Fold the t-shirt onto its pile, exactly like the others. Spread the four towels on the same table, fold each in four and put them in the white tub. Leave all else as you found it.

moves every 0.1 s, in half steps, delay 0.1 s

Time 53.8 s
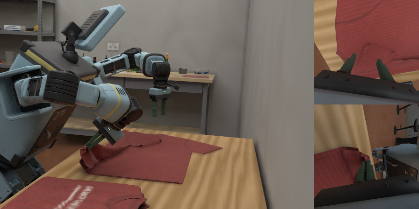C509 R441603609430571511430429511003e431542548 L507592718501600500442500419060e470529785

hold
R492502502e497492499
R485506502
R480510502501500502500
R478512501
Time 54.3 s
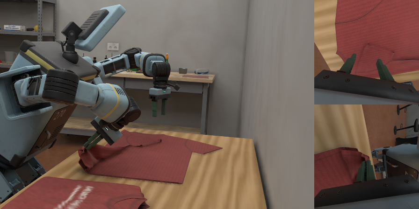C509 R439604610430571511430429511003e430541547 L507592718501600500442500419060e470529785

R480514502
R485518502
R492522498499500503500
R497522495
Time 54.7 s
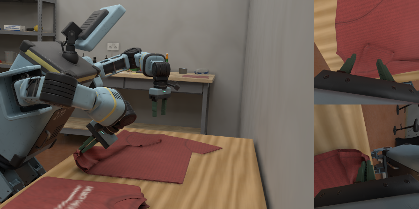C509 R435608610429570512431428511003e429543546 L507592718501600500442500419060e470529785

R502524495
R506524494
R510518494
R515512494
